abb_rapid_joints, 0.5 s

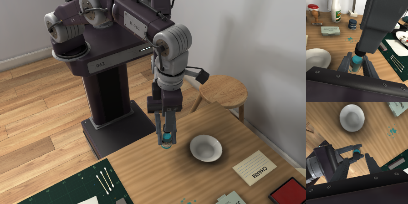R joints -13 52 47 0 81 130, 548 -72 170, 0 0 -100, 89 -45 0, 48. L joints -28 50 116 0 -46 0, 556 -76 80, 76 -41 -50, -47 -88 0, 33. Torso joints 573. Camera 935 -369 727, -60 38 -71, 54 84 0
T_ROB_R: MoveAbsJ [-13.3,52.3,46.6,0.0,81.1,130.1], vmax, fine, tool0;
T_ROB_R: g_MoveTo 48.0;
T_ROB_L: MoveAbsJ [-27.9,50.1,115.8,-0.3,-45.8,0.3], vmax, fine, tool0;
T_ROB_L: g_MoveTo 32.6;
Set_torso [573.4];

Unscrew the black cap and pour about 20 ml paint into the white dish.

T_ROB_R: MoveAbsJ [-13.5,52.5,49.4,0.1,78.0,130.3], vmax, fine, tool0;
T_ROB_L: g_MoveTo 22.8;
